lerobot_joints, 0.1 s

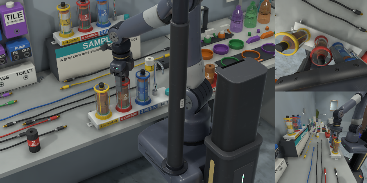R joints -24 11 112 0 56 167, 338 126 944, 0 0 -100, 61 -80 0, 57. Torso joints 461. Base. Camera -965 821 1949, 70 -41 -58, -52 -86 -2
{"j1.pos": -24.2, "j2.pos": 11.3, "j3.pos": 112.4, "j4.pos": 0.1, "j5.pos": 56.5, "j6.pos": 166.8, "grip.pos": 52, "t1.pos": 460.6, "forward.pos": 0.0, "left.pos": 0.0, "turn_left.pos": 0.0}

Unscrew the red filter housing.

{"j1.pos": -24.4, "j2.pos": 11.4, "j3.pos": 112.2, "j4.pos": 0.0, "j5.pos": 56.6, "j6.pos": 155.5, "grip.pos": 43, "t1.pos": 460.6, "forward.pos": 0.1, "left.pos": 0.0, "turn_left.pos": 0.0}
